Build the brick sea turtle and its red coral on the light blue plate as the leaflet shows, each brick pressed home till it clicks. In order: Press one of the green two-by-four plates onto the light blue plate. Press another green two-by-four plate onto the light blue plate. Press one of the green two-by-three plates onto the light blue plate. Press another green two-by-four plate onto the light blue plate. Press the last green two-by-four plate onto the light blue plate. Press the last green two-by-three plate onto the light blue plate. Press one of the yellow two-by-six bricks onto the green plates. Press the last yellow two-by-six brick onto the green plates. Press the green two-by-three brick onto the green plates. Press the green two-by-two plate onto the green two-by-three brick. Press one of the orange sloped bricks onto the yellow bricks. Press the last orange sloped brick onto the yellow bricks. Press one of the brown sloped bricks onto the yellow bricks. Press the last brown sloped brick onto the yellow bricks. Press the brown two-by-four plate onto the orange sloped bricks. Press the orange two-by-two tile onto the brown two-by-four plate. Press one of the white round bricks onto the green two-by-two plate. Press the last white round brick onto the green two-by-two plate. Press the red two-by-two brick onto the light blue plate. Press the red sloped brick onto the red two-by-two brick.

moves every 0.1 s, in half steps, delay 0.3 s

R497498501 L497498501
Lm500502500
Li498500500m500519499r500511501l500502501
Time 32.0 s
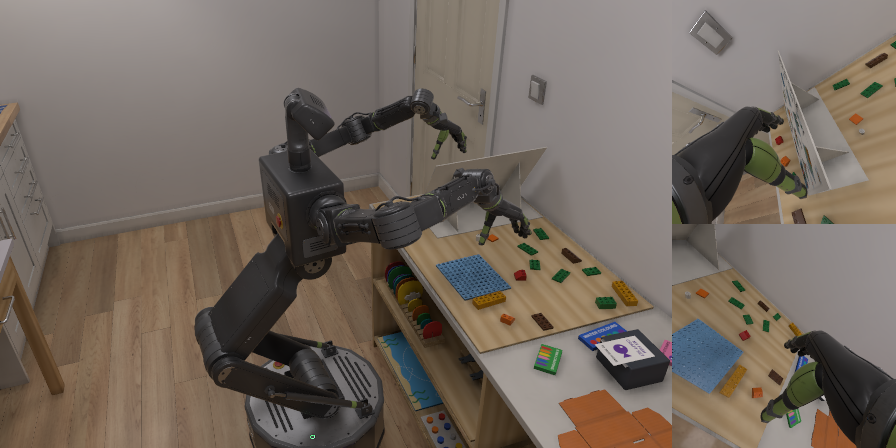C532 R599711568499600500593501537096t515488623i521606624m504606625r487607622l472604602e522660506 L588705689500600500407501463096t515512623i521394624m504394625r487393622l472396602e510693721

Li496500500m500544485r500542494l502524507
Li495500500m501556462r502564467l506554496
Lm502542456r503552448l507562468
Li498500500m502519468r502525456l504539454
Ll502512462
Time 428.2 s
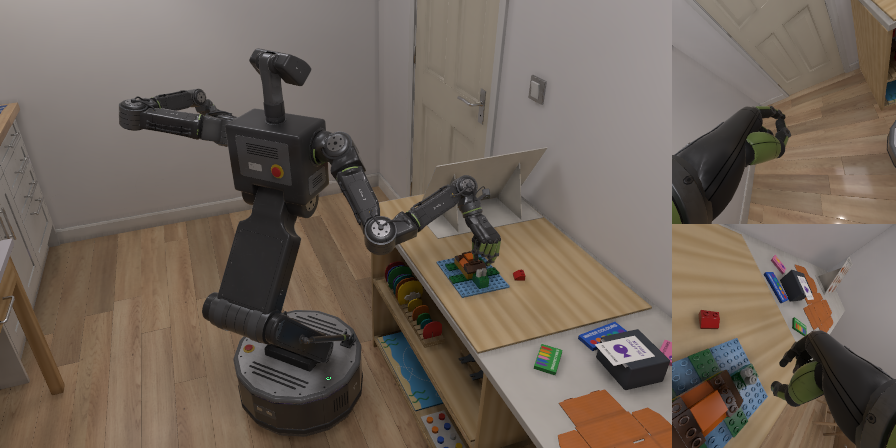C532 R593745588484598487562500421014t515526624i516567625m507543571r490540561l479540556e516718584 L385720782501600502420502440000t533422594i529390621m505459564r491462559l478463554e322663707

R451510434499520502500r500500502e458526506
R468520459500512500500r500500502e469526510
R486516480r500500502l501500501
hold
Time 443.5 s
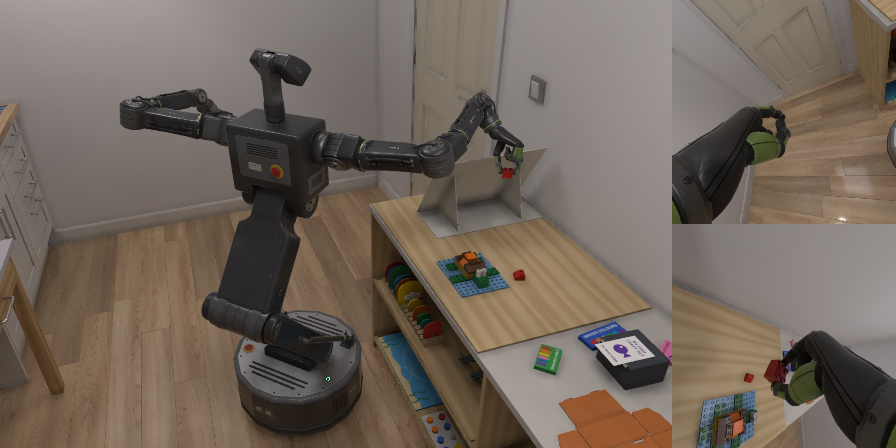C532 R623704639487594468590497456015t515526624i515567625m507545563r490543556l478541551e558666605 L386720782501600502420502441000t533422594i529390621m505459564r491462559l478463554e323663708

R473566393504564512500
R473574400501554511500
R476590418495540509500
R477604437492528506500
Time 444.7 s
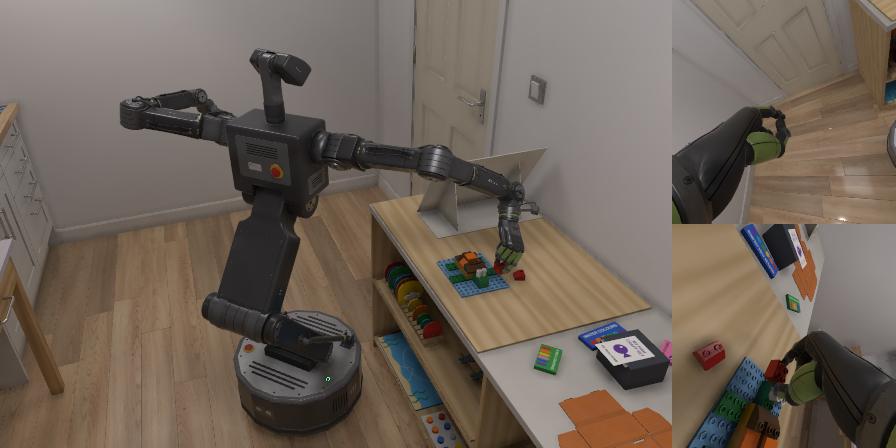C532 R613761595459591492523502403015t515526624i515567625m507545563r490543556l478541551e563679610 L386720782501600502420502441000t533422594i529390621m505459564r491462559l478463554e323663708

hold
hold
hold
hold
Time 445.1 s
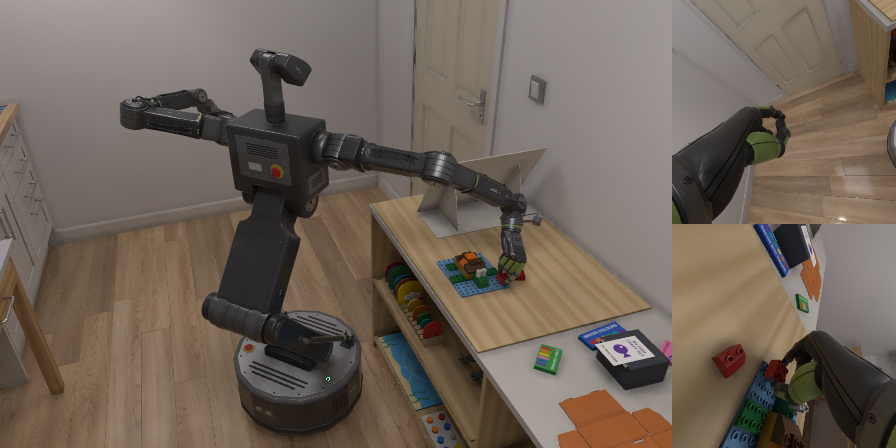C532 R615766595459591491523501403015t515526624i515567625m507545563r490543556l478541551e564681612 L386720782501600502420502441000t533422594i529390621m505459564r491462559l478463554e323663708

R501496504
R500496506
Rt501520494i503482495
hold
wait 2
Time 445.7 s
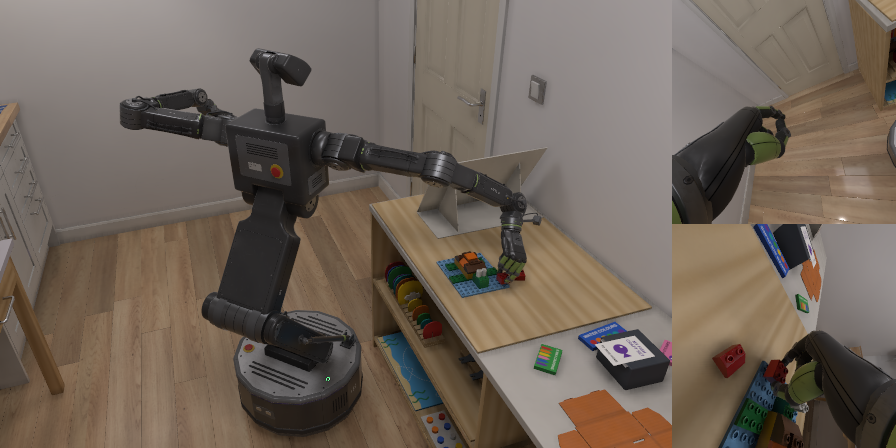C532 R615766596459591491523501403015t515526624i515567625m507545563r490543556l478541551e564681612 L386720782500600502420502441000t533422594i529390621m505459564r491462559l478463554e323663708

hold
R499498502
hold
hold
R501506504498504499500
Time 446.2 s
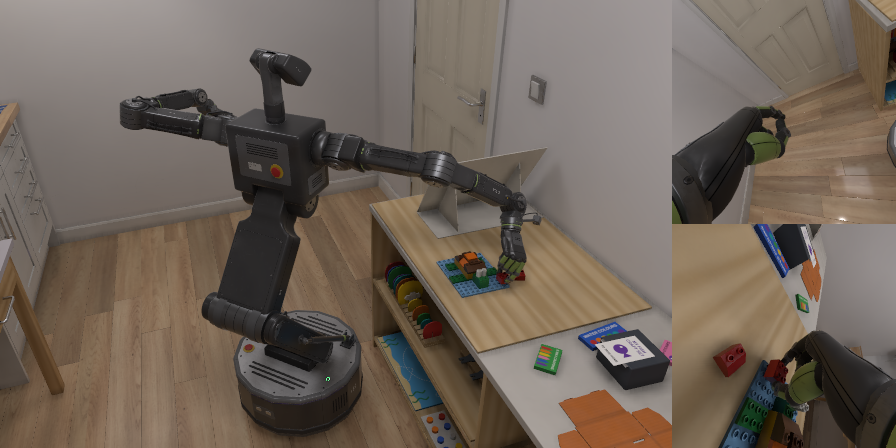C532 R615766596459591491523501403015t514527624i516567625m507545563r490543556l478541551e564681612 L386720782500600502420502441000t533422594i529390621m505459564r491462559l478463554e323663708

R501512504499506497500
R501512504
R499506502
hold
hold
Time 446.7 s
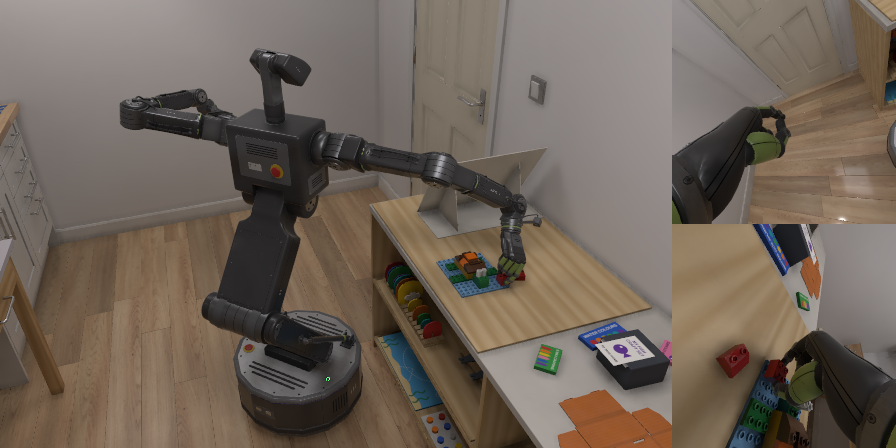C532 R615768596460591492520500402015t514527624i516568625m507545563r490543556l478541551e565683613 L386720782500600502420502441000t533422594i529390621m505459564r491462559l478463554e323663708

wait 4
R500500500
hold
Rt503519494
R499498502
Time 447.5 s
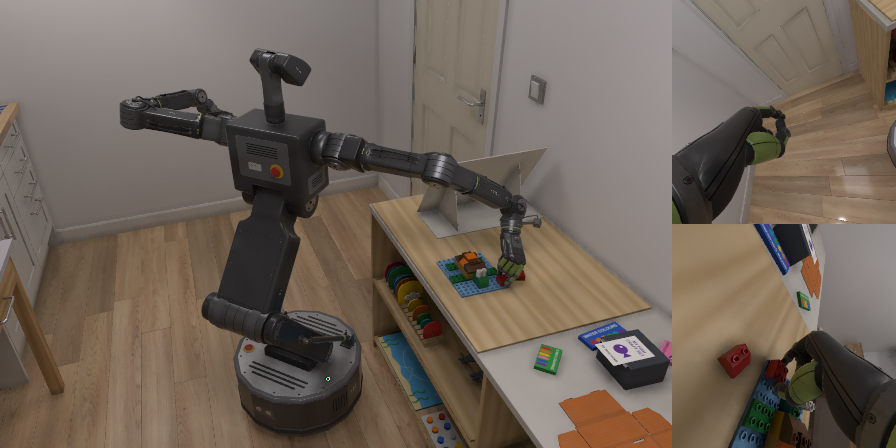C532 R615768596460591492521500402015t514527624i516567625m507545563r490543556l478541551e565683613 L386720782501600502420502441000t533422594i529390621m505459564r491462559l478463554e323663708

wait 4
R499502502t505528490i504472489
R499506502t506537484i506463483
R499512502
R499514502t506538483
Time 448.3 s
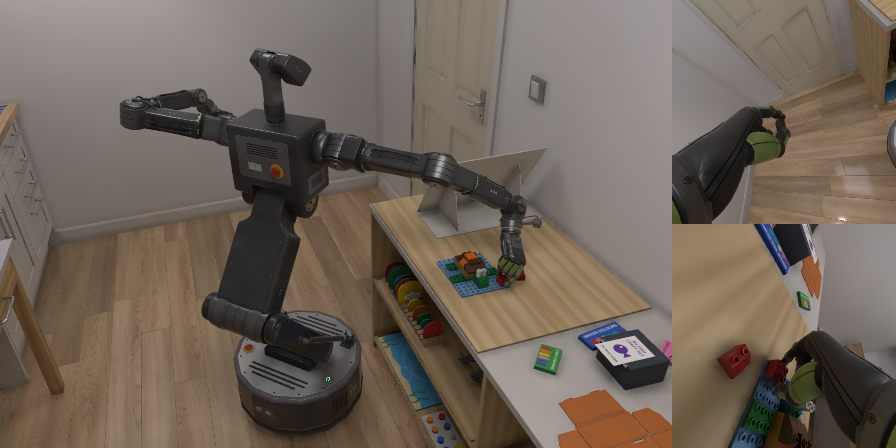C532 R615769596460591492521500402015t514527624i516568626m507545563r490543556l478541551e565683613 L386720782501600502420502441000t533422594i529390621m505459564r491462559l478463554e323663708

R501512503
R499512502
R499514502
R499514502
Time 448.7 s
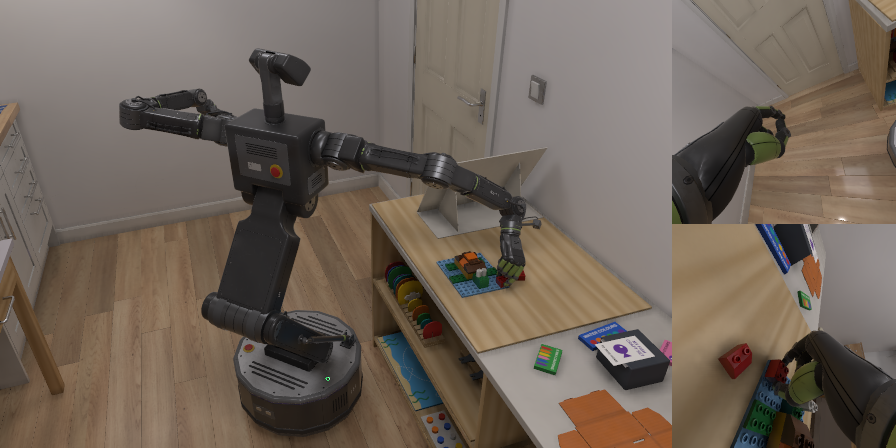C532 R615770596461592492521500402014t514528624i515567625m507545563r490543556l478541551e565684614 L386721782501600502420502441000t533422594i529390621m505459564r491462559l478463554e323663708

R499516502499500502500
hold
R499518502t506537484i507463483
hold
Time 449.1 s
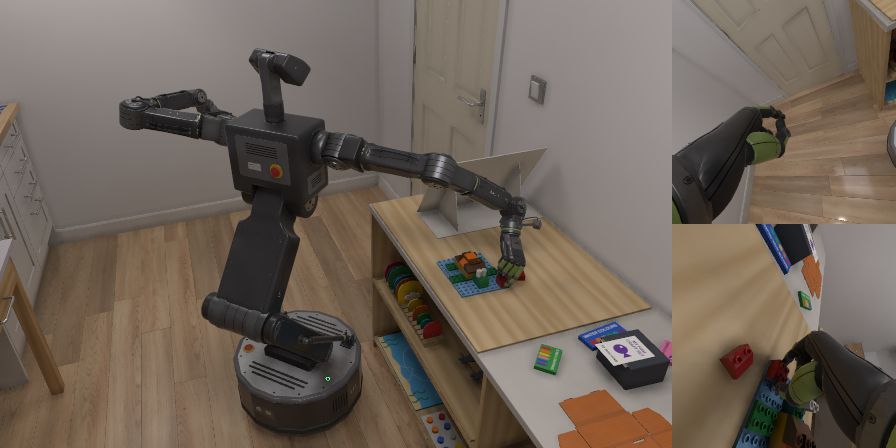C532 R615770596461592492520500402014t513528624i515567625m507545563r490543556l478541551e565685614 L386721782501600502420502441000t533422594i529390621m505459564r491462559l478463554e323663708

hold
R497506501t505529489i505471488
R497496501t502510498i502489498
R500496500t499499500i499501500
R501494503t497497500i494503500
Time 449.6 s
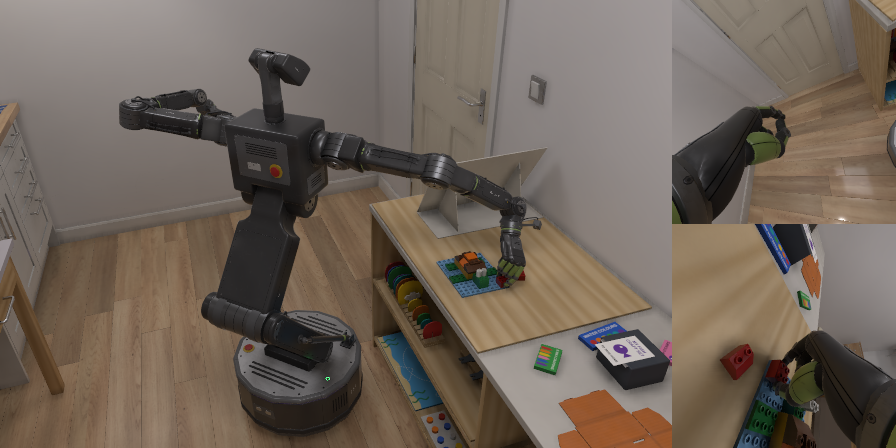C532 R615770596460591491520499402014t513528624i515567625m507545563r490543556l478541551e565685614 L386721782501600502420502441000t533422594i529390621m505459564r491462559l478463554e323663708

R501468503t499496499i497505499
R499446502t501490499i498511499m500499505r500499502l500500503
R497456503t502491500i499509500m500499506r500498506l500499503
Rt502495500i500504500m500500506r500499504l501498506
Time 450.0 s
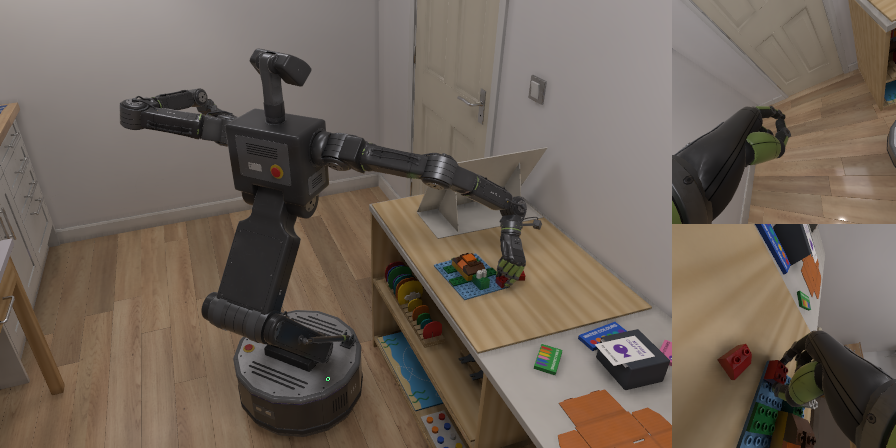C532 R615769596460591491520500402018t513524624i516570626m507545563r490543556l478541551e565683613 L386720782500600502419502441000t533422594i529390621m505459564r491462559l478463554e323663708

Rt501499501m499500506r500499503l500499504
Rm499500505r500500502l500500503
Rl500500502
Rm500500502r500500502
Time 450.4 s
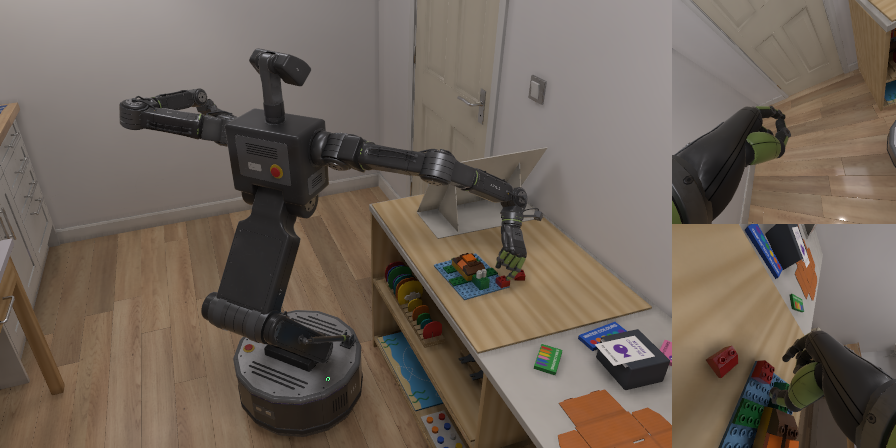C532 R615762596460591492520500402030t514516624i515578625m507544569r490541561l478540555e564680611 L386720782501600502420502441000t533422594i529390621m505459564r491462559l478463554e323663708

Rr500500502
R504496506r500500502l501500501
R508496513501498498500r500500502
R514496522501494496500
R519496530501492496500r500499501l500499501
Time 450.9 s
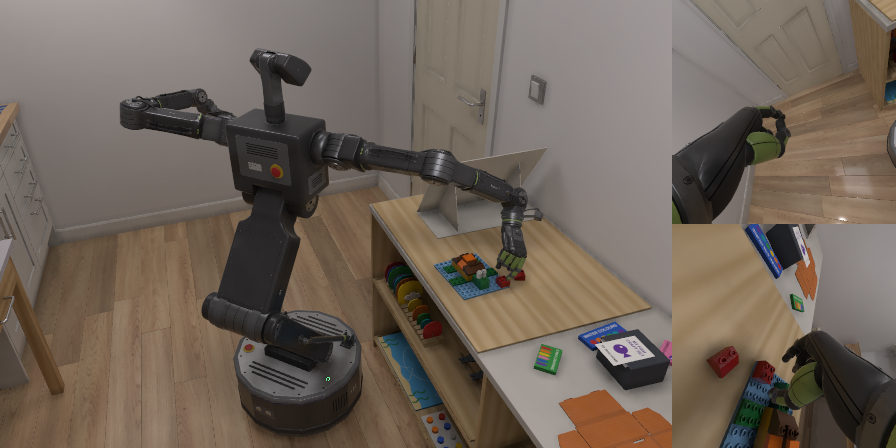C532 R615762596460591492520500402029t514516625i515577625m506544574r490541564l478540558e564680611 L386720782501600502420502441000t533422594i529390621m505459564r491462559l478463554e323663708

R525496538499490496500r500499501
R529496546500488494500
R533494552503486492500
R535492557503486491500
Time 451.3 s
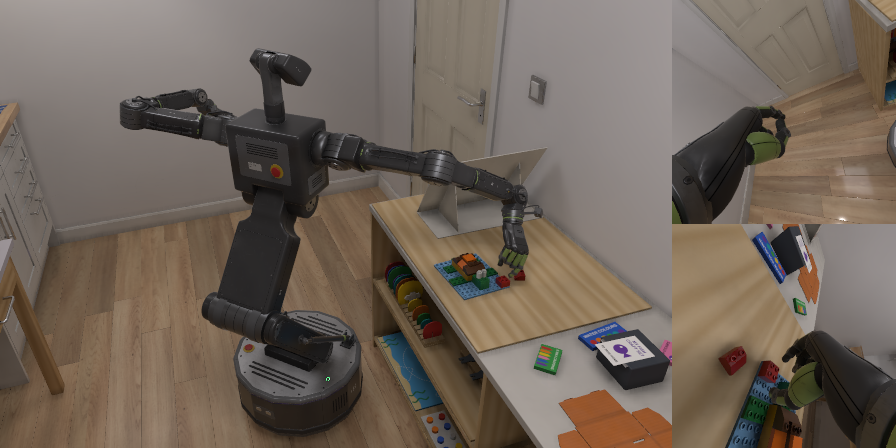C532 R619761601462592491525500403029t514516625i515577625m506544574r490540565l479539559e565682613 L386720782501600502420502441000t533422594i529390621m505459564r491462559l478463554e323663708

R538490562503486491500
R539488564504486489500
R538486566503486486500e507524517 Le498500499
R537484566503486486500e503528516
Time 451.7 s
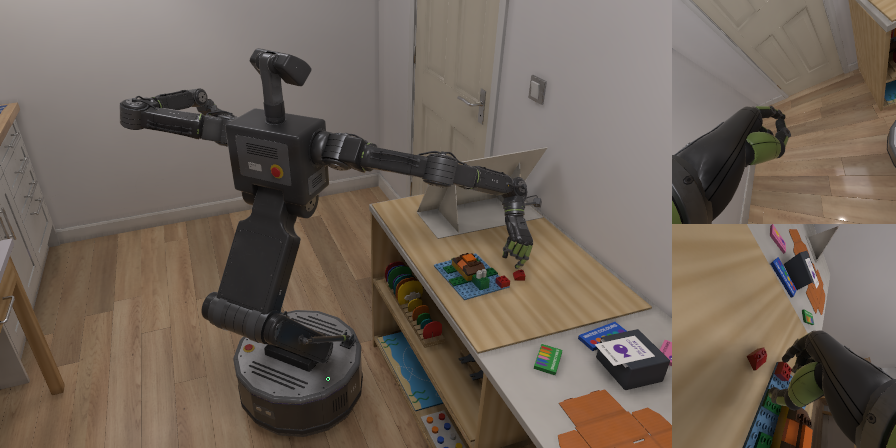C532 R626760611469594489534500406029t514516625i515577625m506544574r490540566l479539560e567685617 L386720782500600502420502441000t533422594i529390621m505459564r491462559l478463554e323663708

R537484566505488485500e504534518
R535482563505490485500e504532520
R532480553505494485500e502530520
R530480548508496484500e500534517
